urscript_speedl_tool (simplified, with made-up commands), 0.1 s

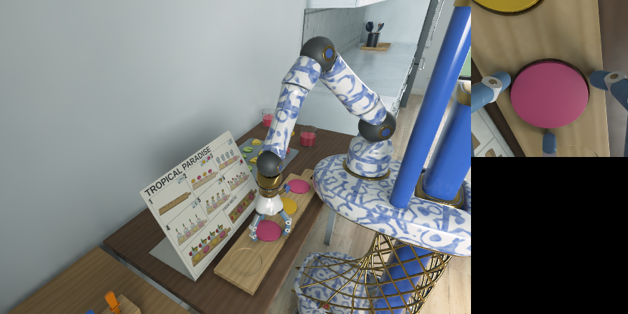R 80 659 627, 0 100 -1, 21 -1 -98, 97, tips 0 -56 147, 50 29 147, -49 29 146. Base. Camera 691, -2 52 85, 100 4 0

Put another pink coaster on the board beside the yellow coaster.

speedl(in_tool([0.000, 0.004, -0.048, 0.00, 0.00, 0.00]), a=5)
rq_move(78)
set_thumb([0.000, 0.000, 0.000])
set_index([0.000, 0.000, 0.000])
set_middle([0.000, 0.000, 0.000])
set_base([0.000, 0.000, 0.00])
